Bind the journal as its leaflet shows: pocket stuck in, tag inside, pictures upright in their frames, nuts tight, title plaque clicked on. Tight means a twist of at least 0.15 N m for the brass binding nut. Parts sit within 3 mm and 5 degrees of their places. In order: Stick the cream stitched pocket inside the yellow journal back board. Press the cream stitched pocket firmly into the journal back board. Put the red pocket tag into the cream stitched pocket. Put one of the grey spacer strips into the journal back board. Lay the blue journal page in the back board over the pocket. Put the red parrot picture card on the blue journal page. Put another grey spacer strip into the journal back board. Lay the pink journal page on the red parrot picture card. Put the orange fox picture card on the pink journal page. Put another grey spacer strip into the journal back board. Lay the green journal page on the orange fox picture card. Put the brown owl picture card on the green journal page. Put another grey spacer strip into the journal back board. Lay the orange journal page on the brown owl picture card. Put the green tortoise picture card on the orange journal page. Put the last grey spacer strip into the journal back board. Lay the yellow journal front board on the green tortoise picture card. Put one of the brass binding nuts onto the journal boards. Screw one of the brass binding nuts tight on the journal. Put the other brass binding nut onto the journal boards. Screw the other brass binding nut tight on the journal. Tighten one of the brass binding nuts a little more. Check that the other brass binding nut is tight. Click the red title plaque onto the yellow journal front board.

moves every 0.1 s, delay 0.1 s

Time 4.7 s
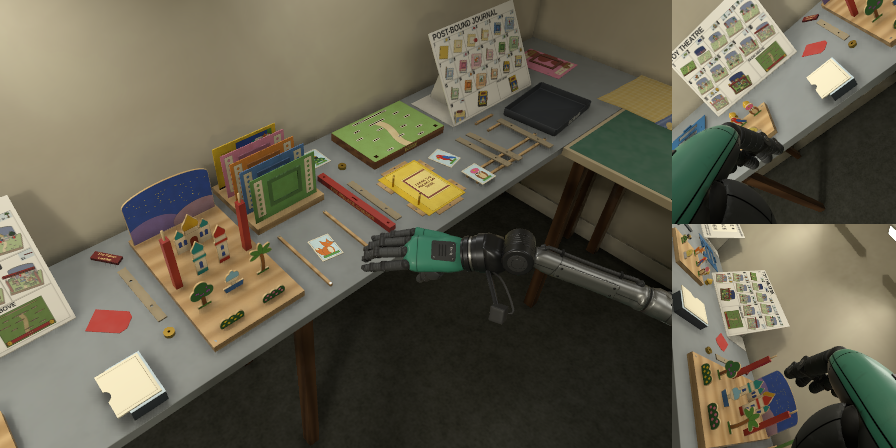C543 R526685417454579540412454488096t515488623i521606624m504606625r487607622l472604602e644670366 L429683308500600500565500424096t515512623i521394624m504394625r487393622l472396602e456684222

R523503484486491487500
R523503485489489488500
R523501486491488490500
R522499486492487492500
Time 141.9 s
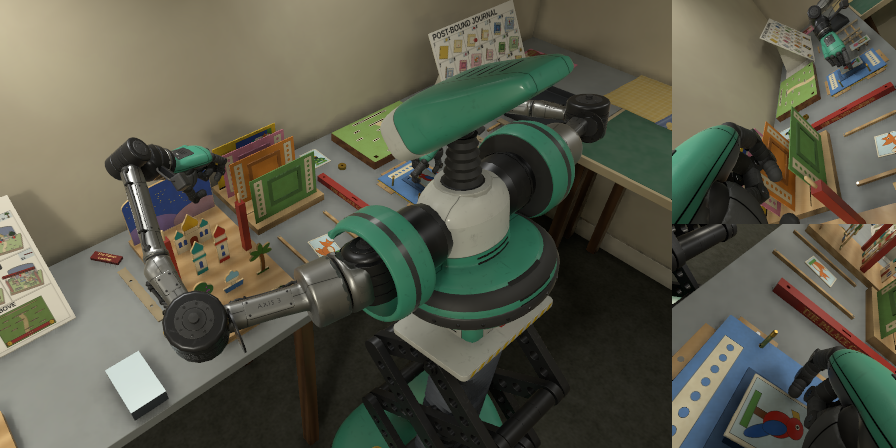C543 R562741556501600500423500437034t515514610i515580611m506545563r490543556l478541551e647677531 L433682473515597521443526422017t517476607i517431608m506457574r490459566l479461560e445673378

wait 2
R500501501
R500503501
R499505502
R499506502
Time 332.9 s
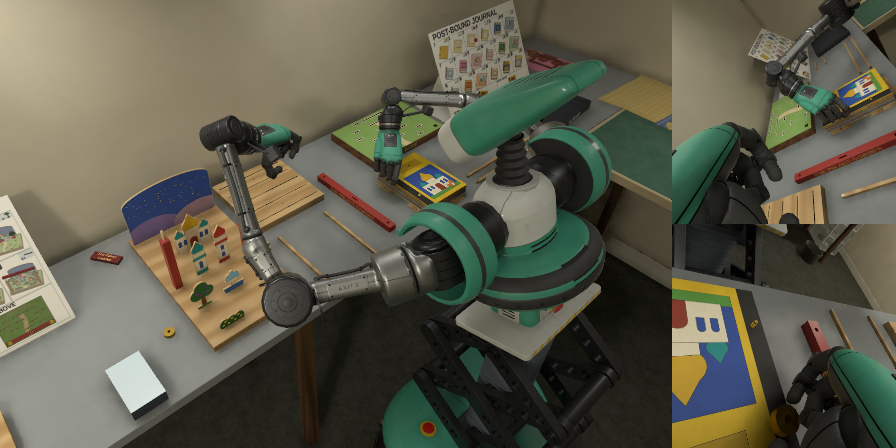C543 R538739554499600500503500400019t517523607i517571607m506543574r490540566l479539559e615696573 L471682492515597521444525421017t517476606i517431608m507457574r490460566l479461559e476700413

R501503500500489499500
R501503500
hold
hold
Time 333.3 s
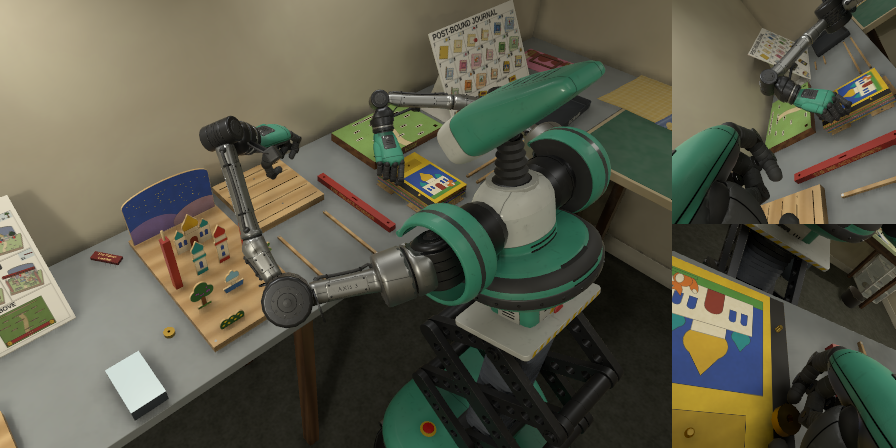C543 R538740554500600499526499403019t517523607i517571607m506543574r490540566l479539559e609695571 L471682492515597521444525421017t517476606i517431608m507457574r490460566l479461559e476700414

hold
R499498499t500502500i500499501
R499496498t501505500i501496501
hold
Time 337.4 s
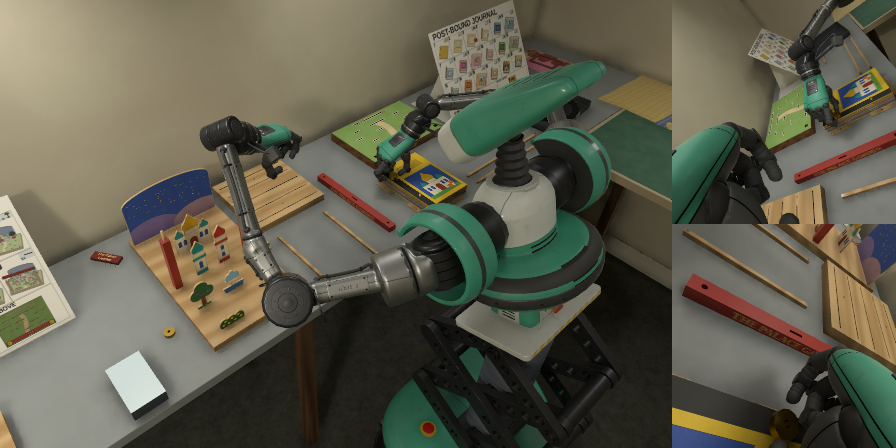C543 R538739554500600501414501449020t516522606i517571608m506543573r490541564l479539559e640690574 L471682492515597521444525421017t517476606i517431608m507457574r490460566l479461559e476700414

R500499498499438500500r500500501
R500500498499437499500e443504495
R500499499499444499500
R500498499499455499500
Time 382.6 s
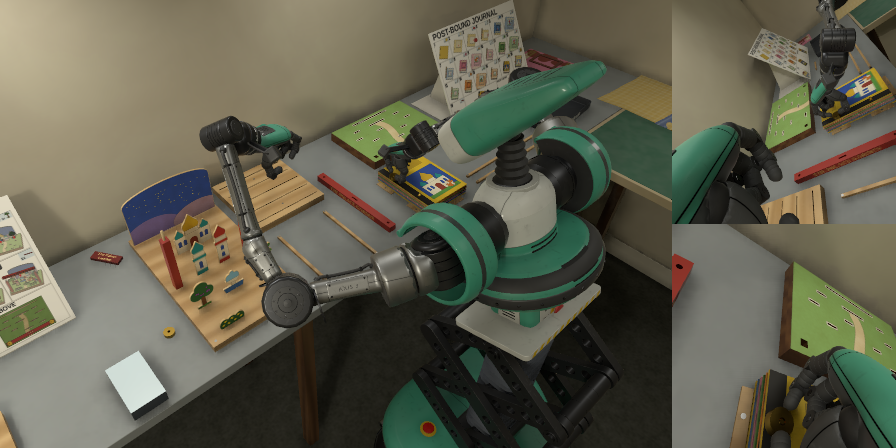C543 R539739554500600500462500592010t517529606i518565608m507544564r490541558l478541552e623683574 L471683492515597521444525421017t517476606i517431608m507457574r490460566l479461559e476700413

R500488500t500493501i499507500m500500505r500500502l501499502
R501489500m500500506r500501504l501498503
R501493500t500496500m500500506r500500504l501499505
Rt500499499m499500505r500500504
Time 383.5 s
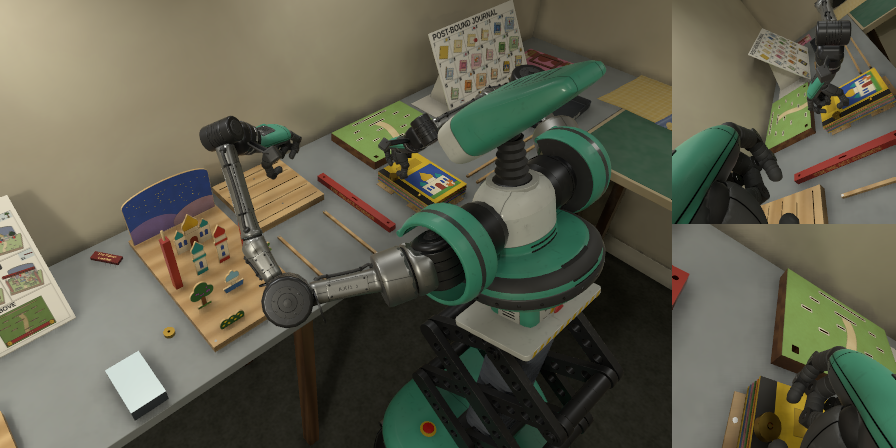C543 R539734554500600500462500592020t517522606i517572608m506543573r490541564l478539559e623681574 L471682492515597521444526421017t517476606i517431608m507457574r490460566l479461559e476700413

R500519500499477500500r500499501
R500512501499461500500e540506502
R500503501499449500500e547502499
R501499500500444501500
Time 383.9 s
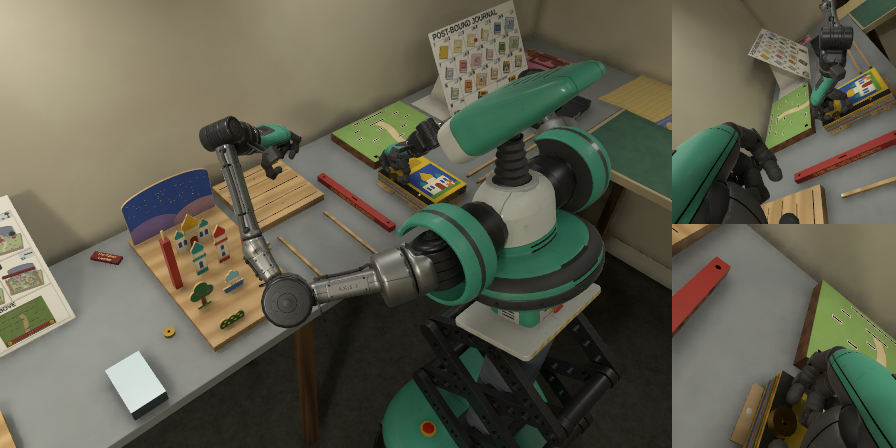C543 R539740554501600499435501576019t517522606i517571608m506543574r490540566l478539560e631684574 L471683492515597521444526421017t517476606i517431608m507457574r490460566l479461559e476700413

R500499500499445501500
R500499500499448501500
R499499500499451501500
R499499500499453501500
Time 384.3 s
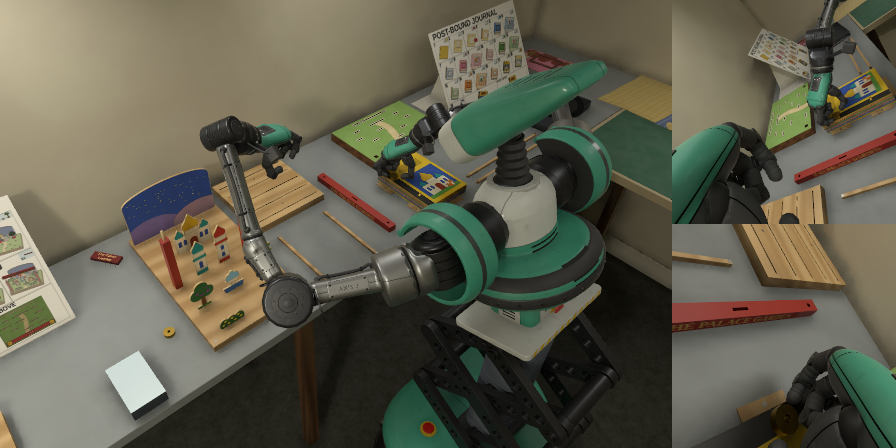C543 R539740554502600500401502511019t517522606i517571608m506543574r490540566l479539560e644686573 L471682492515597521444526421017t517476606i517431608m507457574r490460566l479461559e476700413

R499498500498453501500
R500499500498457501500e484507503
R500499499499463501500
R500499499499476501500
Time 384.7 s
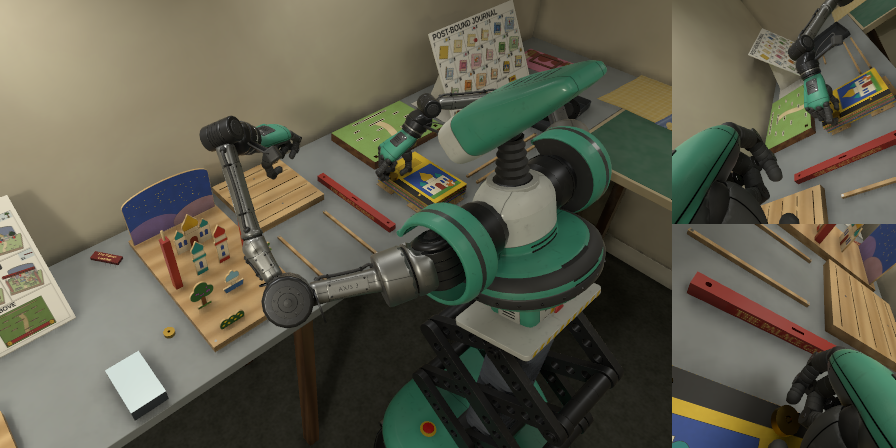C543 R539740554501600500413501450019t517522606i517571608m506543574r490540566l479539560e641689574 L471682492515597521444525421017t517476606i517431608m507457574r490460566l479461559e476700413

R500499499499489500500
R500499500
hold
hold
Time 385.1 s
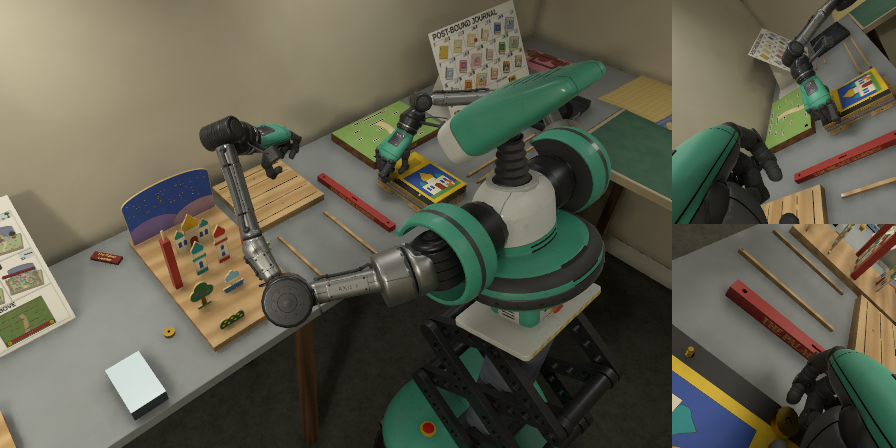C543 R539739554500600499426500432019t517522606i517571608m506543574r490540566l479539560e637691574 L471682492515597521444525421017t517476606i517431608m507457574r490460566l479461559e476700413

Rt501504500i501496500
R500499501t501505500i501495500
Ri501495500
R500500500500501500500i500495500
R500500500500508500500t500502500i499500500
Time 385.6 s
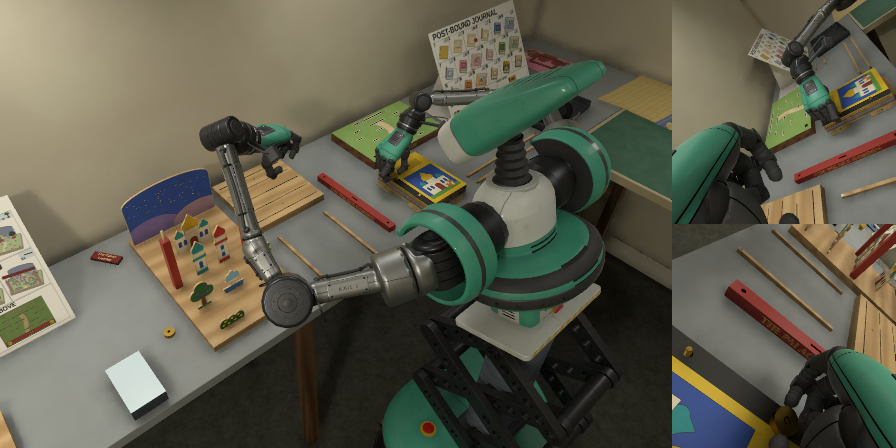C543 R539739554500600499426500432013t517527606i518567608m506543574r490540566l479539560e637691574 L471682492515597521444526421017t517476606i517431608m507457574r490460566l479461559e476700413

R501500500501517500500t500502500i500501500
R501500501501530500500t500503500
R501500500501541500500t500503500e521487497
R501500500500547500500t500500499i500497499
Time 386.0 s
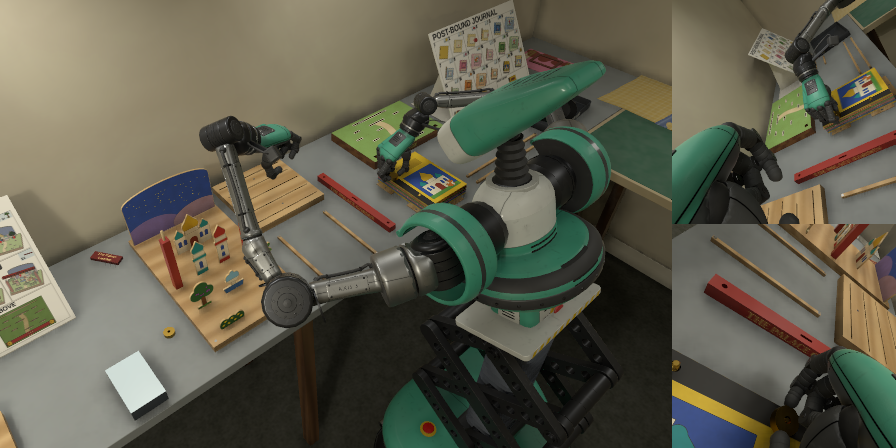C543 R539740554501600500413501451010t518529606i518567608m506543574r490540566l479539560e641689574 L471683492515597521444526421017t517476606i517431608m507457574r490460566l479461559e476700413

R500499499500547501500t500503498i500494497m500500498r500500498l500500498
R500499500501548501500t501506497i501491496m500500497r500500497l501500497e498501500
R500499500501550500500t501507497i502491496m500500497
R500499500500553500500t501507497m500500497r500500497l501501497
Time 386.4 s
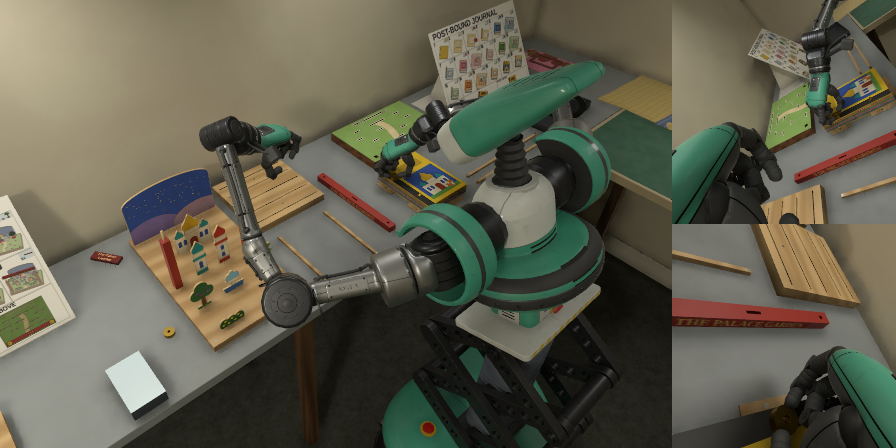C543 R539740554501600500401501514009t517530606i518565607m506543572r490540564l479539558e645686573 L471682492515597521444526421017t517476606i517431608m507457574r490460566l479461559e476700414

R500499500501555500500i501492497m500500497r500500497
R500499500501553500500t502508497m500500497r500500497l501500498e454495502
R501499500501545500500m500500497r500500497l500500498e456491499
R501499500501533499500m500500497l500500498
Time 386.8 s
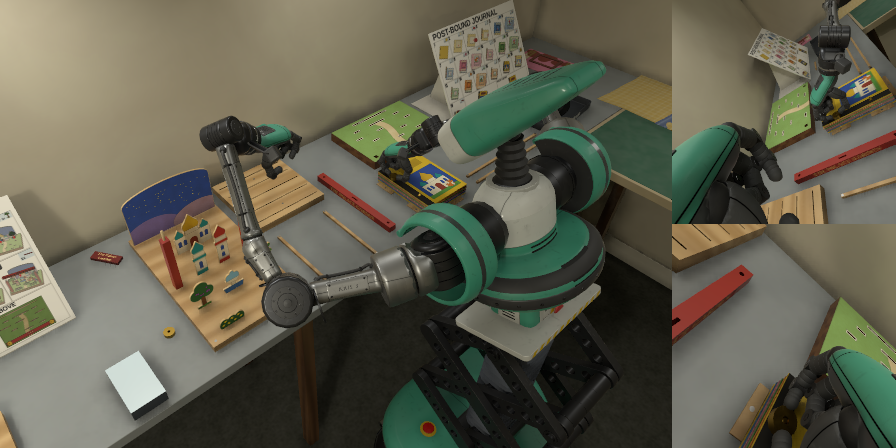C543 R539740554500600499436500577009t516530606i518564607m506543568r490540561l479540555e632686574 L471682492515597521444525421017t517476606i517431608m507457574r490460566l479461559e476700413

R501499500501518499500m500500497r500501497l500500498
R500499500500507499500
Rm500501498l500501498
hold
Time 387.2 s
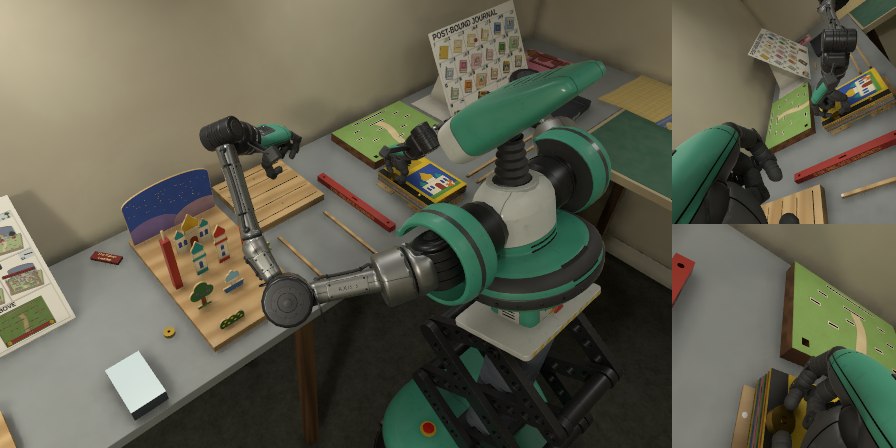C543 R539739554499600500462500592009t516530606i518564607m506543565r491541558l479540553e623684574 L471682492515597521444525421017t517476606i517431608m507457574r490460566l479461559e476700414

Ri501494497r499501499
Rt501504499i500497499l500500501
Rt500499500i500501500m500499501r500500501l500499501
R500498500r501499501
R500498500t500498500i500502500
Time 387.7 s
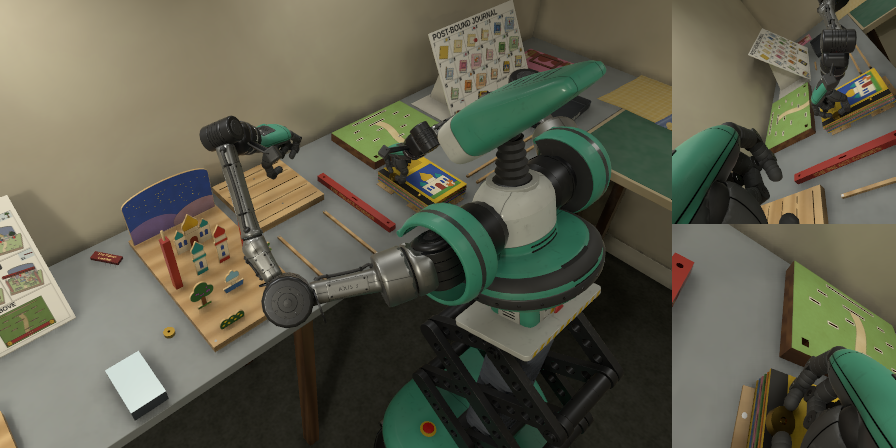C543 R539739554500600500462500592009t516529607i518564607m506544564r490541557l478540552e623684574 L471682492515597521444526421017t517476606i517431608m507457574r490460566l479461559e476700413

R500495500t500497500i500503500e499495499
R500491500t500495500i500504500m500500501r500500501l501500501e500492499
R500488500t500495500i499505500m500500505r499499502l501499502
R500488500i499504500m500500506r499501505l500499505
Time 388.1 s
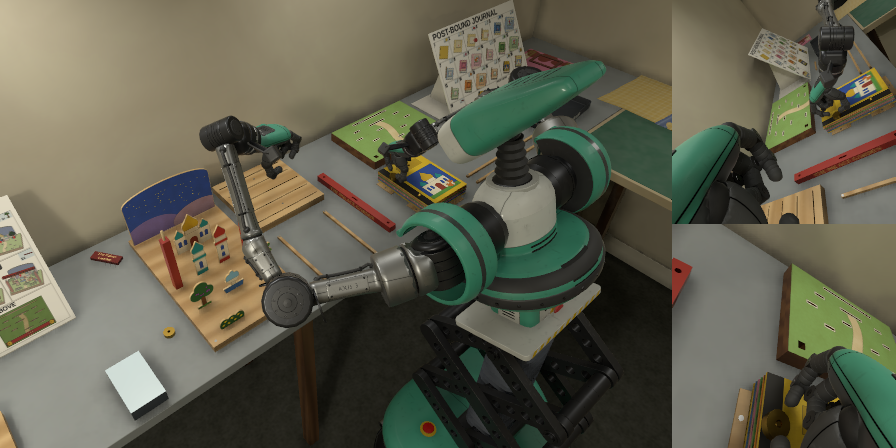C543 R539737554500600500462500592016t516525607i518568608m506543565r491540558l479540553e623683574 L471682492515597521444526421017t517476606i517431608m507457574r490460566l479461559e476700413

R501492500t501498500m500500506r499500504
Rm500500505r500499503l500500503
Rr500499503l501500502
Rr500500502
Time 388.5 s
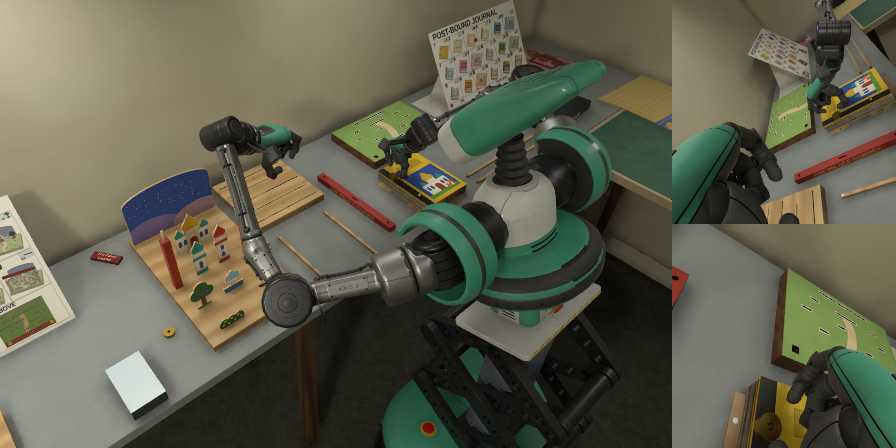C543 R539734554500600500462500592020t516522607i517571608m506543573r490540563l478539557e623681574 L471682492515597521444526421017t517476606i517431608m507457574r490460566l479461559e476700413

Rr500500502l500500502
Ri500500501m500501501r500500501
Rt501497506i500505508m500501507
Rt502487515i501517516m499507527
Rt501475517i503527515m499531545
Rt499471510i507526507m500555542r500501501
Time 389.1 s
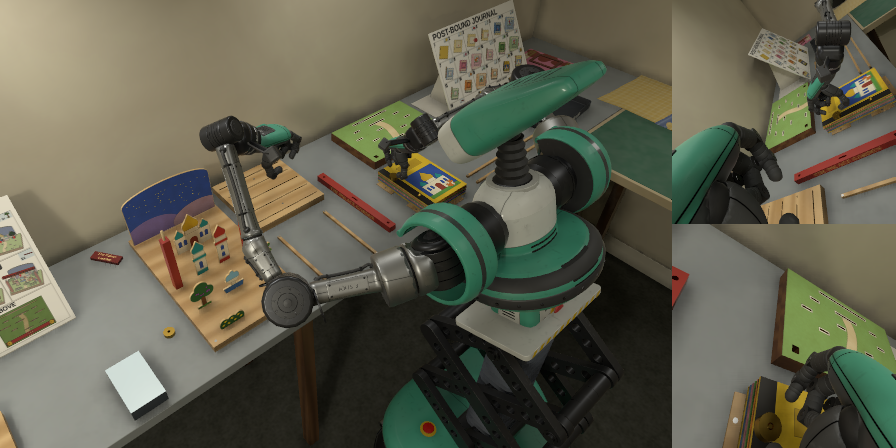C543 R539734554500600500462500592024t517520610i516575614m506543579r490540565l478539560e623681574 L471682492515597521444526421017t517476606i517431608m507457574r490460566l479461559e476700413

Rt498480502i505515500m501550522
Rt498491499i504506499m501533504
Rt498496499m501514499
hold
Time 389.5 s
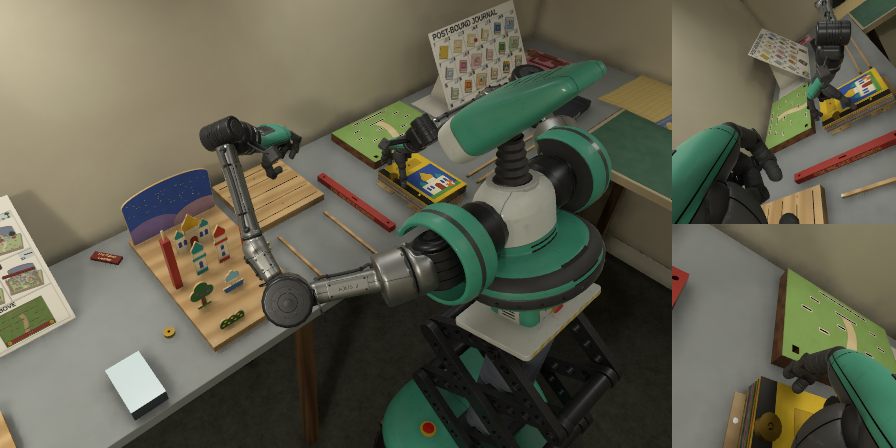C543 R539734554500600500462500592096t516489624i523605624m506600626r490540566l478539560e623681574 L471682492515597521444526421017t517476606i517431608m507457574r490460566l479461559e476700413

R500499500500498500500t499504501i500492501m500494500
R500499499500491500500t500510501i500486501m500487500
R500499499500483500500t500510501i500486501m500488500
R500500499500474500500t500512500i500488500m500488500
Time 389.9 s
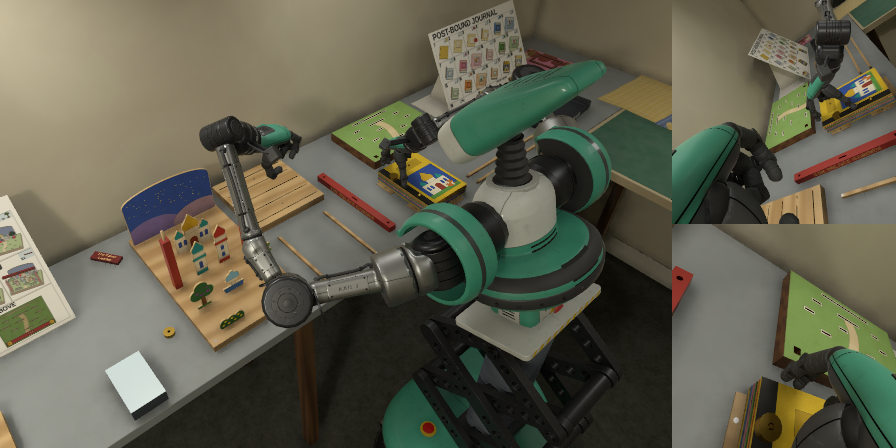C543 R539734554500600500457500590090t515493624i523597625m506598625r490540566l478539560e624681574 L471682492515597521444526421017t517476606i517431608m507457574r490460566l479461559e476700413

R500500500500468500500t500511500i500488500m500488500
R501500499499465500500t500512500i500489500m500488500e532504499
R501500499499465500500t500512500i500488500m500488500
R501500499499465501500t500511500i500495500m500489500
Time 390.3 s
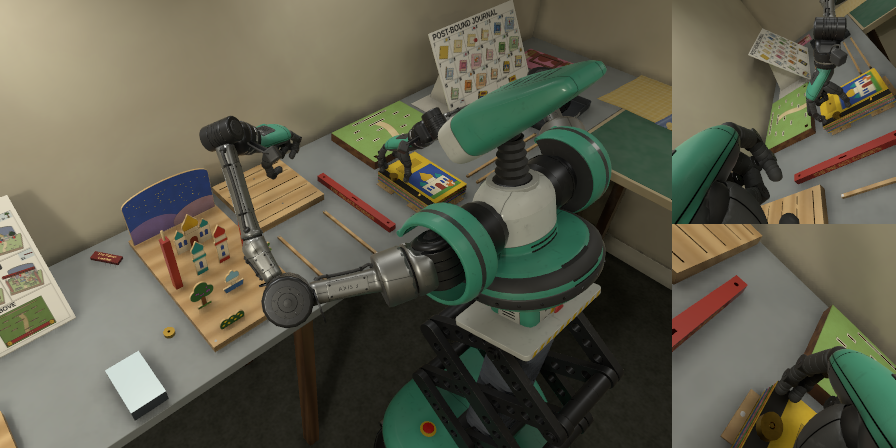C543 R539734554501600500429500570063t515506625i524583625m506585625r490540566l478539560e635683574 L471682492515597521444526421017t517476606i517431608m507457574r490460566l479461559e476700413

R500500499499465501500t500510500i500495500m500495500
R500501499499465501500t500499500i500498500m500499500
R500502500499466500500t500509499i500491499m500495499r500500498l501501499e510501498
R501502500500466500500t500502500i500498500m500498500r500500499l501500500
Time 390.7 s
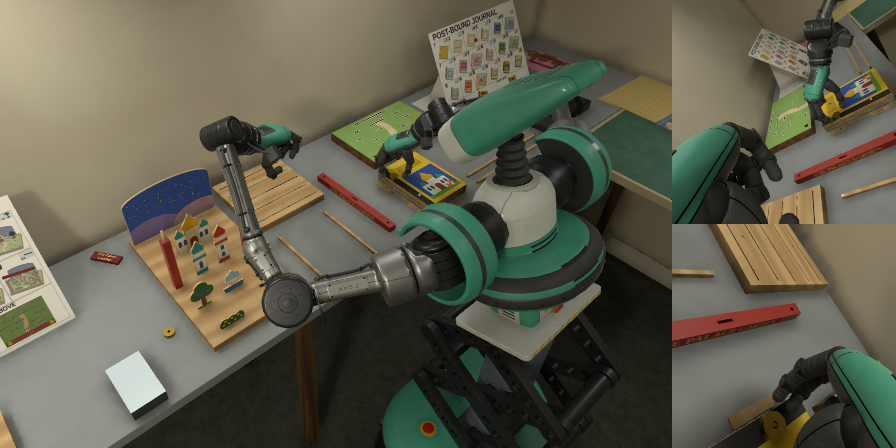C543 R539734553500600500403501522041t515518625i524574626m506574625r490540566l478539560e644686573 L471682492515597521444526421017t517476606i517431608m507457574r490460566l479461559e476700413

R501502500500468501500t500508499i500496499m500497499
R501503500499473501500t500499500i500503500m500501500r500500501
R500502501499480500500
R500501500500489500500m500502501
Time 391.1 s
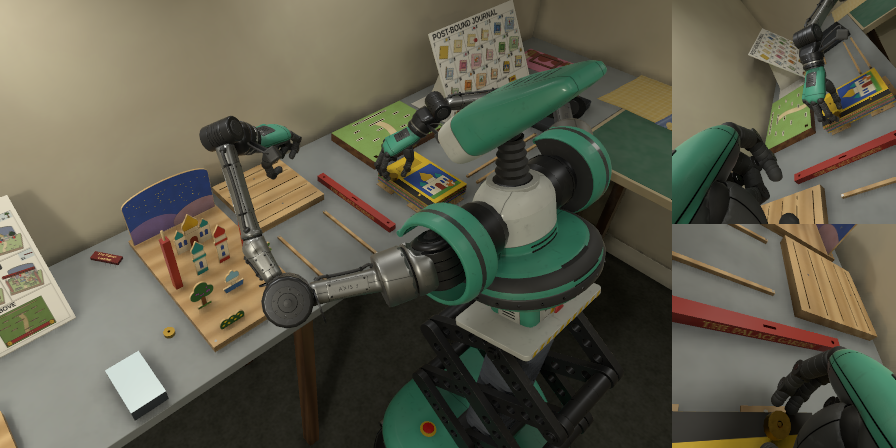C543 R539735554500600500402500479031t515524624i524570625m506571624r490540566l479539560e645687573 L471682492515597521444526421017t517476606i517431608m507457574r490460566l479461559e476700413

hold
hold
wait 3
R501501500
hold
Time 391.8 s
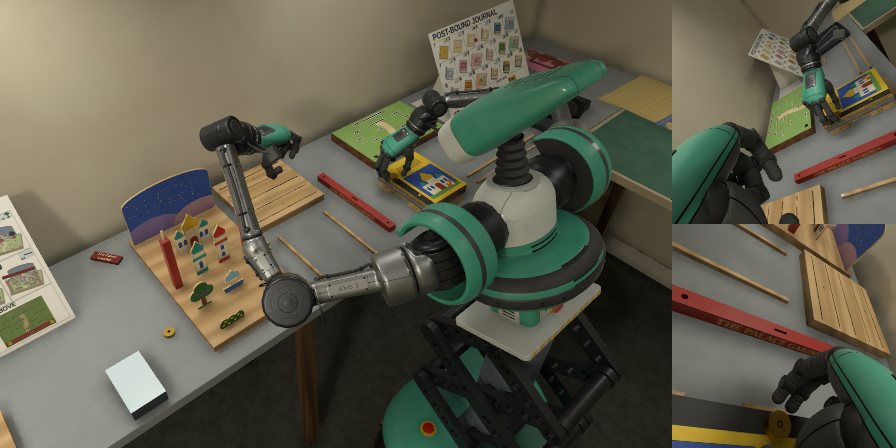C543 R539736554500600500405500470036t515521624i524572625m506573625r490540566l479539560e645688573 L471682492515597521444526421017t517476606i517431608m507457574r490460566l479461559e476700413

hold
R500501500
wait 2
R499501499t500505500i500495500m500494500
Rt500511500i500490500m500489500
R499501499t500512500i500489500m500488500
Rt500511500m500500499
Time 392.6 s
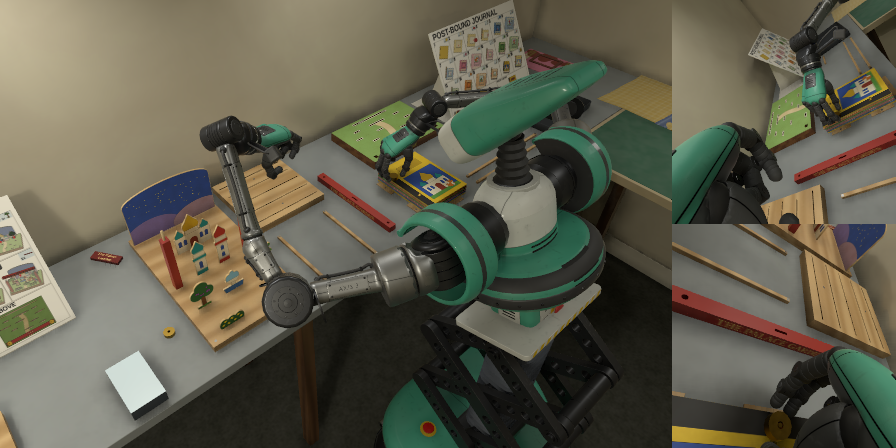C543 R539735553500600500405500470025t515527624i524565625m507568626r490540566l479539560e644688573 L471682492515597521444526421017t517476606i517431608m507457574r490460566l479461559e476700413

Rt501510497i499497499m499493496r500500499l500501499
R501502500499501500500t503524490i498492496m499486493r500500497l500500498
R500502500499506500500t504533483i497485493m499482492l500500497
R499501500500513500500t504531485r500500497l501500497
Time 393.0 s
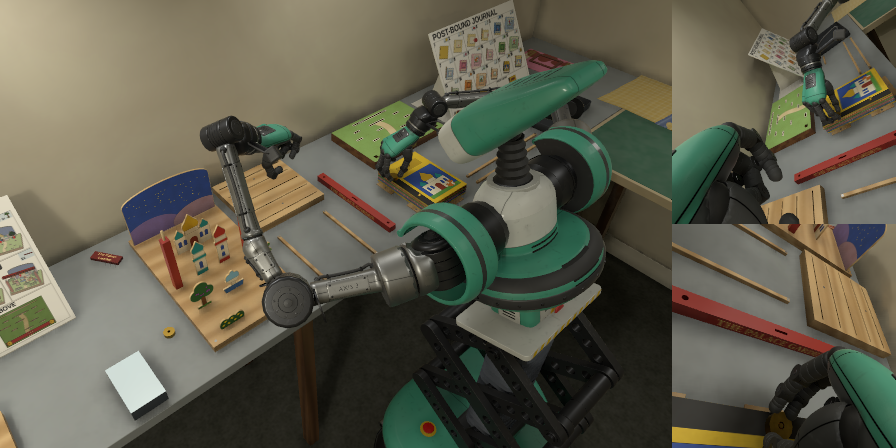C543 R539736553500600499404500471015t516533623i523562624m506564624r490540564l479539558e644688573 L471682492515597521444525421017t517476606i517431608m507457574r490460566l479461559e476700413

R499501501501524500500t501531485i498484494m500481492r500500497
R499501501501534500500t500529487m500480492r500500497l501501498
R498501502501540500500t499529486r500500497l500500498e496492501
R498501502500542500500m497479491r500500497l500500498
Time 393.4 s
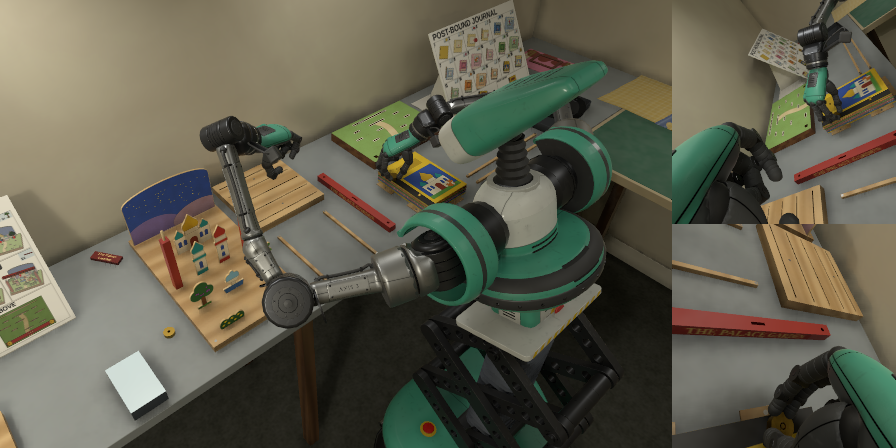C543 R539735552500600500400500506012t516535623i523559624m508565625r490540561l479540555e645687573 L471682492515597521444526421017t517476606i517431608m507457574r490460566l479461559e476700413

R498502503500542500500t503530486i498488495m497478490l500500498
R499504504501542500500t505524488m498481491r500501498l500501498e473494503
R500504504501542500500i499494497m500482492e468493502
R501505503501541499500t506523490i498495498m499484494r499501498l500501499e464494501
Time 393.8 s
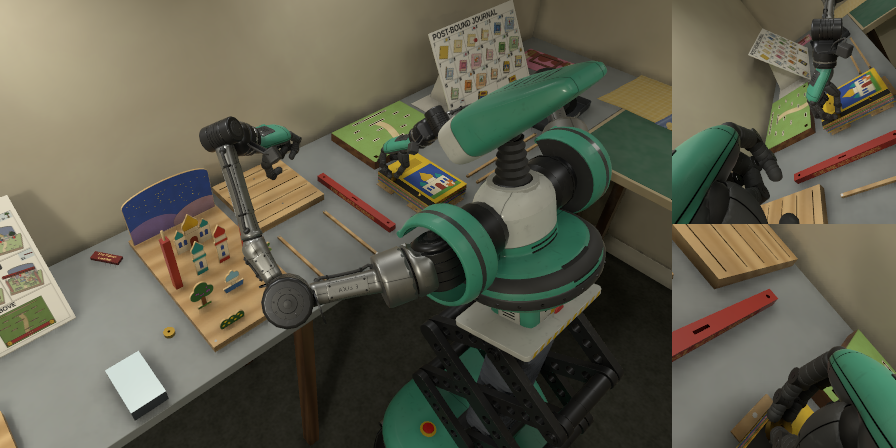C543 R538735552500600499415500553004t512538621i523553622m507563624r491540558l479540553e638684574 L471682492515597521444526421017t517476606i517431608m507457574r490460566l479461559e476700413

R501505503500535499500t506521490i498496498m499485494l500501499e466496499
R502505502500527499500t506521491m498486495r499501499
R503505502500516499500t506519492i499496499l500501499
Rt506518492i499496499m498487495r500502499
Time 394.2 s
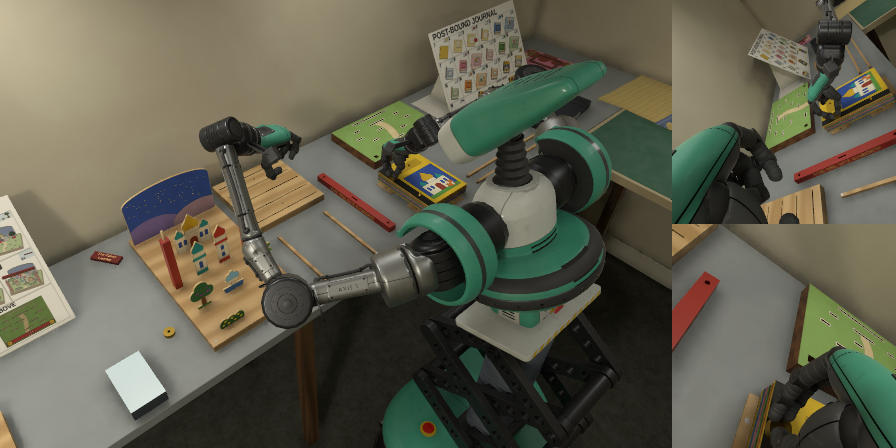C543 R537735553499600500451500587005t512538622i522554622m507563624r490542557l478541551e625681574 L471683492515597521444526421017t517476606i517431608m507457574r490460566l479461559e476700413

Ri500497499
Rt506517493m499488495
hold
Rt505514494i499499499m499490496r500500501l500500501
R503504501t503502499i500507501m499498499r500499502
Rt503488502i501515503m499506501r500499505l501498504
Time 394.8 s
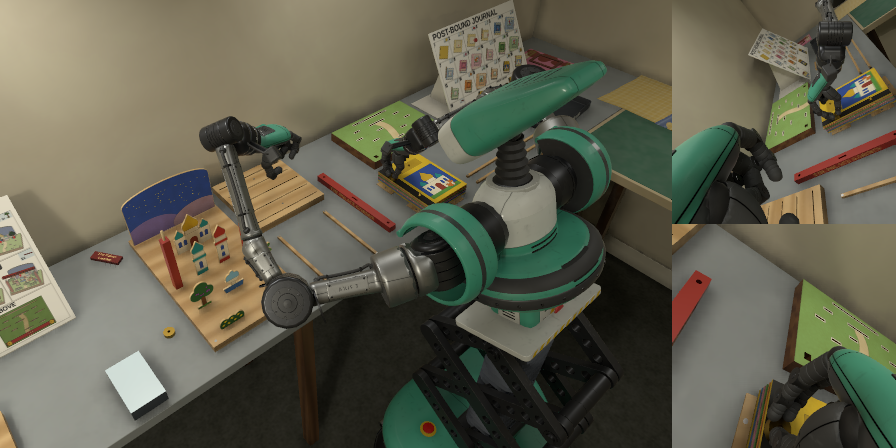C543 R537735553499600500453499588006t512538622i523555623m507563624r490543556l478542551e624681574 L471682492515597521444526421017t517476606i517431608m507457574r490460566l479461559e476700413

Rt502483503i501516503m499509501r500498505l501497507
Rt501481503i501512502m500511502r500499504
Rt500480503i500505500m500506500
R500504500t500486502m500501500r500500502l500500502
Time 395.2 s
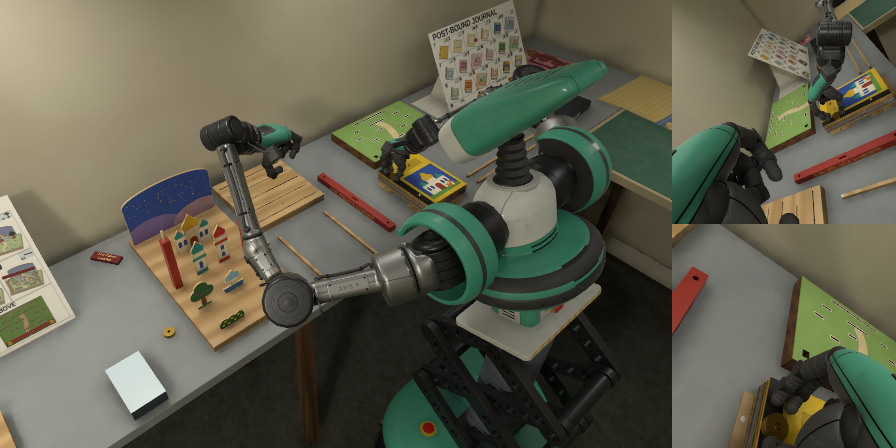C543 R538736553500600500454500589033t515524624i524572626m506573625r490541562l479539558e624681574 L471682492515597521444525421017t517476606i517431608m507457574r490460566l479461559e476700413

R500501500t500499500r500500502
Rt500503500r500500502
R500499500t500504500r500500502
R500491500r500499502
R500482500t500507499i500497500m500498500r500499500l501500499
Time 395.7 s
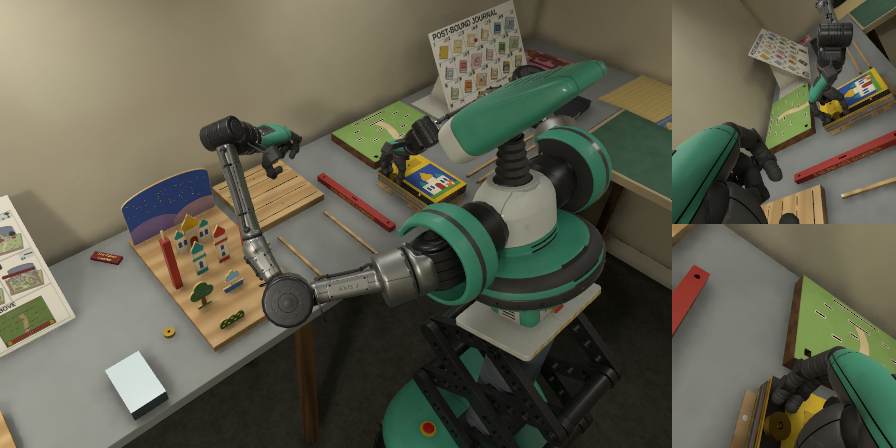C543 R538736553500600500454500589038t515519625i523572625m506572625r490541565l478539559e624682574 L471682492515597521444526421017t517476606i517431608m507457574r490460566l479461559e476700413

R500476500t500501500i501500500m500500501r500500501l501500500
R500476500i500501500m500501500
R500484500m500501500r500500501
hold
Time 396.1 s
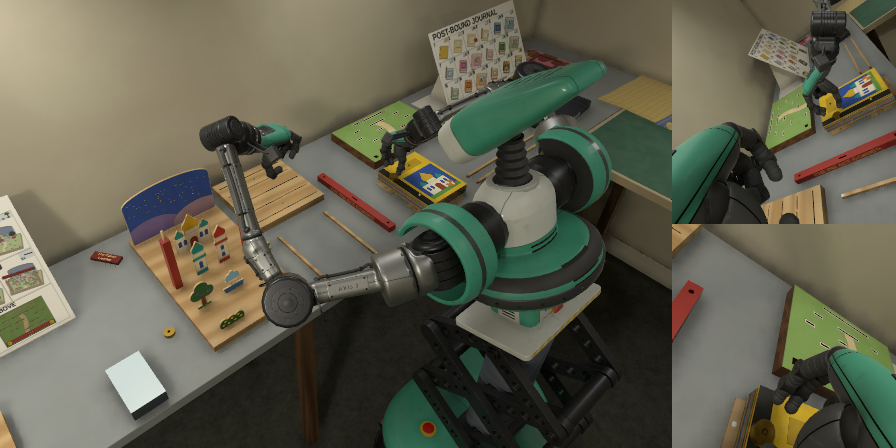C543 R538728553500600500454500589034t515522624i524572625m506572626r490540566l479539559e624679573 L471682492515597521444526421017t517476606i517431608m507457574r490460566l479461559e476700413

hold
hold
R502499501500499500500 L501500498t500504500i499496500
R504496503500497501500 L503501494500498500500
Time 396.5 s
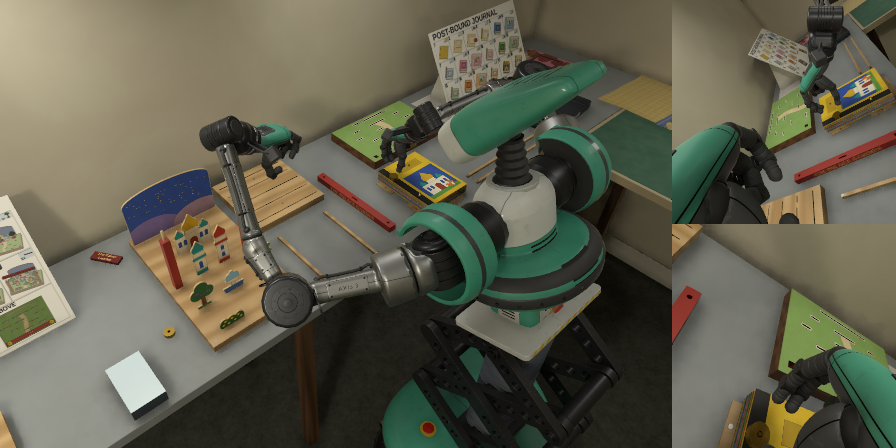C543 R538726553500600500454500589036t515522625i524573625m506572625r490540566l479539559e624678573 L471682492515597521444526421017t517476606i517430608m507457574r490460566l479461559e476700413

R509491507501491502500 L507502485499495500500
R514486510501486503500 L511503476499493500500
R516484511501485503500 L510503473499493500500
R515486510500486502500 L507503475498493500500e520477453
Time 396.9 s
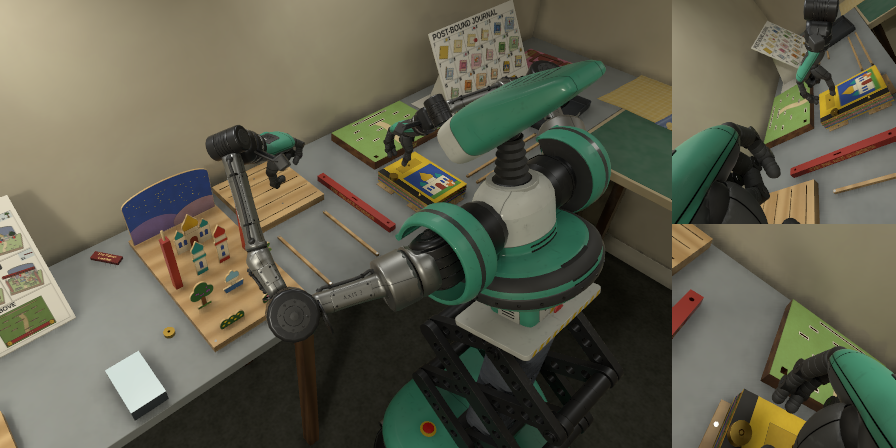C543 R542722557497600501442498581036t515522625i524573625m506572625r490540566l479539559e633679574 L474684486513597521450525417023t517480607i516427608m507457574r490460566l479461559e478699404

R514487510500486502500e535500495 L504503478498494500500e528456449
R513488511500486502500 L503503479498494500500e537443450
R518482514501482503500 L495502473498491500500e543445457
R525476518501476504500 L483503463498487500500e543459465
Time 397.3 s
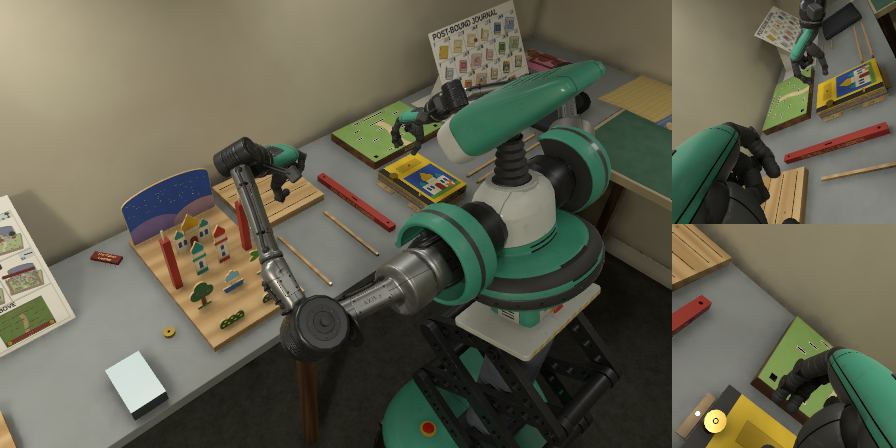C543 R547716561494600500427496568036t515522625i523573625m506572625r490540566l479539559e647679572 L475685477511598519457522413023t517480607i516427608m507457574r490460566l479461559e489683384

R529473522501472505500 L471506457497485499500e536474475
R529470523501470506500 L463505457497485500500
R528472523501470506500 L459506458496485500500e514497490
R528471524501470506500 L457506458496485500500e507503494
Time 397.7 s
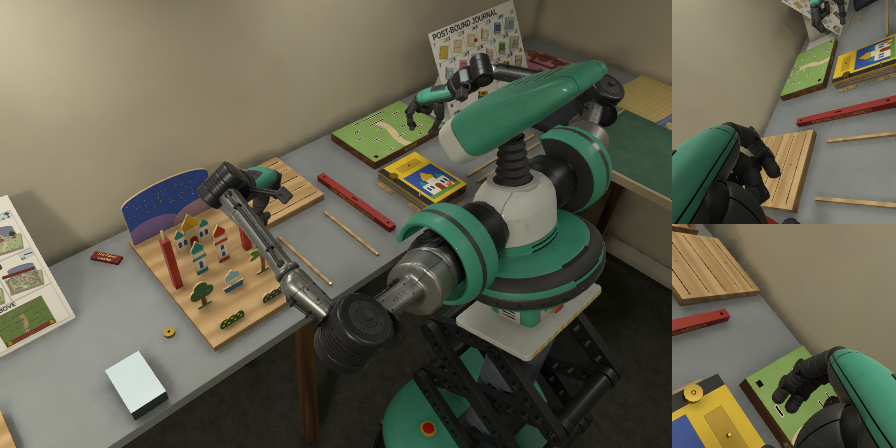C543 R559705569487599499407488535036t515522625i523573625m506572625r490540566l479539559e667683565 L463687460508598518476520405023t517480607i516427608m507457574r490460566l479461559e504671373

R529471524501470505500 L457506458496485500500
R529471523501470505500 L458506458496485500500
R529471523501470505500 L458505459495485500500
R528472523501470505500 L458506459495485500500
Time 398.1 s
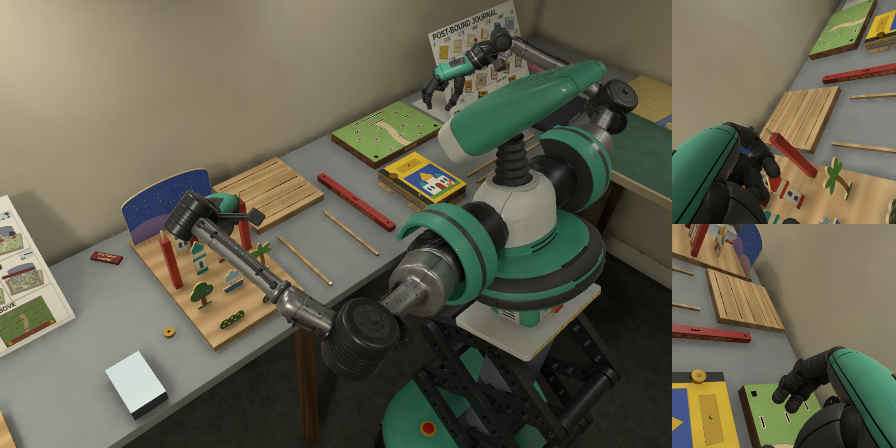C543 R570693578480598495402480495036t515522625i523573625m506572625r490540566l479539559e675685560 L446689442505599515497516401023t517480607i516427608m507457574r490460566l479461559e507671371

R525475520501473504500 L458506460496485500500
R520479516501477503500 L458507460496485500500e493497506
R514486511501484502500 L461513466496485500500
R507492506500491500500 L464519473495485500500
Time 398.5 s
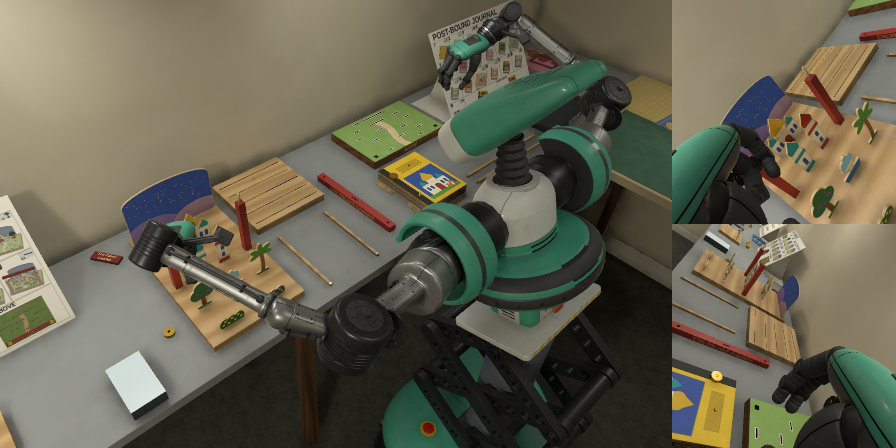C543 R579684585477597490410474464036t515522625i523573625m506572625r490540566l479539559e671684562 L431691428503599512516511402023t517480607i516427608m507457574r490460566l479461559e505671372

R503498502500496499500 L469531486496484500500
L474541498496484500500
L479550508496485501500
L481553513496485501500
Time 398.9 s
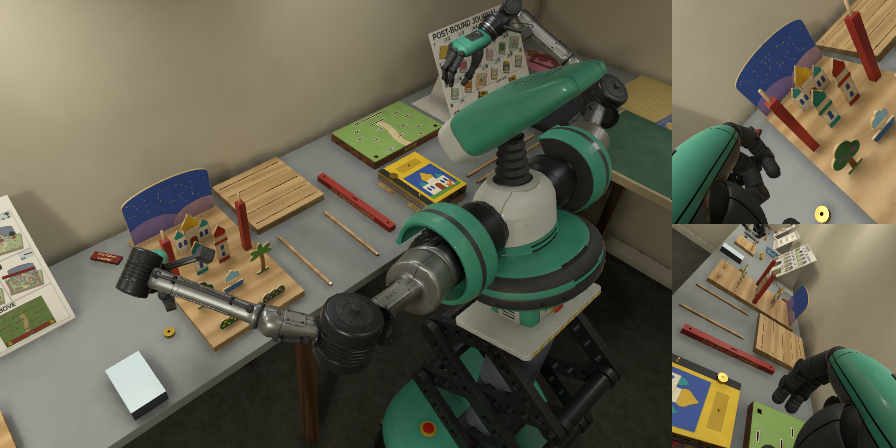C543 R581683587477597488414474457036t515522625i523573625m506572625r490540566l479539559e669683563 L417705421501600507539506408023t517480607i516427608m507457574r490460566l479461559e502672374

L482555515496485500500
L482554515497486500500
L485548513497487501500
L488539512498490501500
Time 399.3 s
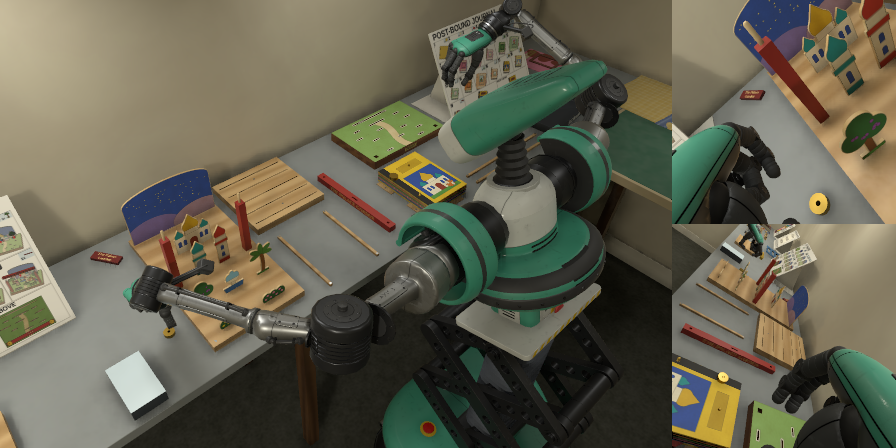C543 R581683587477597488414474457036t515522625i523573625m506572625r490540566l479539559e669683563 L410726425501600502557501418023t517480607i516427608m507457574r490460566l479461559e500674375

L492526509498493500500
L496515506499496500500
L498506503
hold
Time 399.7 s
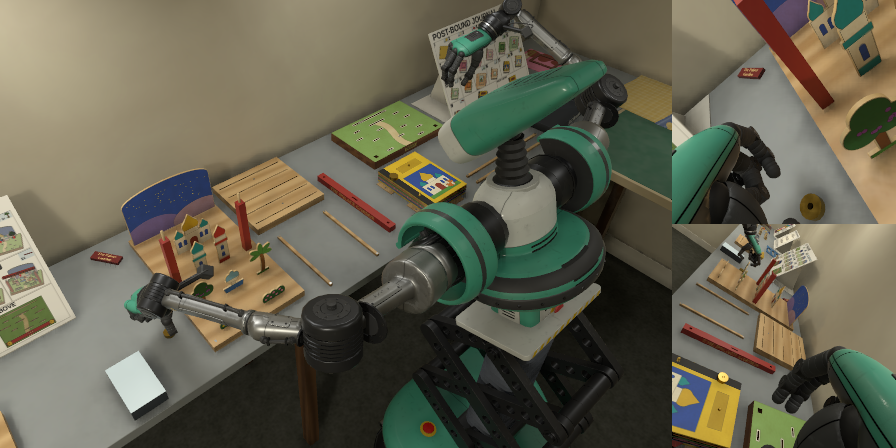C543 R580683587477597488414474457036t515522625i523573625m506572625r490540566l479539559e669683563 L407736428501600500564500423023t517480607i516427608m507457574r490460566l479461559e497676377

L500500501
hold
hold
L501506500
L502514501
